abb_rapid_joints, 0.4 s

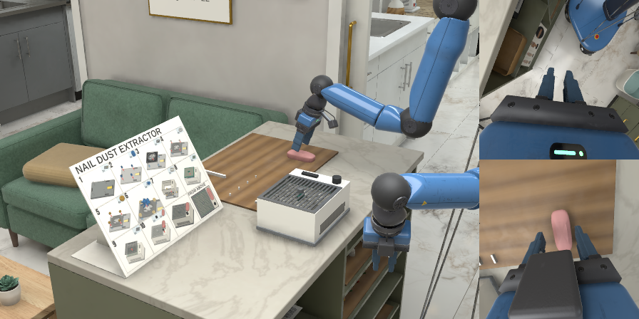R joints 62 5 102 1 -89 -1, 299 -615 66, 16 -27 -95, -87 -50 0, 60. L joints -3 31 71 15 -113 58, 570 136 104, -21 -23 -95, -76 65 1, 22. Torso joints 792. Base. Camera 1371 1003 864, -42 -81 -40, -89 47 -2
T_ROB_R: MoveAbsJ [61.6,5.5,101.9,0.5,-89.4,-1.3], vmax, fine, tool0;
T_ROB_R: g_MoveTo 60.3;
T_ROB_L: MoveAbsJ [-3.0,31.2,71.1,15.4,-113.4,57.6], vmax, fine, tool0;
T_ROB_L: g_MoveTo 21.6;
Set_torso [792.1];
Set_base [0.0,0.0,0.0];

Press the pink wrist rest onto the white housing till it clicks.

T_ROB_R: MoveAbsJ [61.9,4.8,97.1,0.1,-84.2,-1.3], vmax, fine, tool0;
Set_base [-0.1,-0.1,0.0];
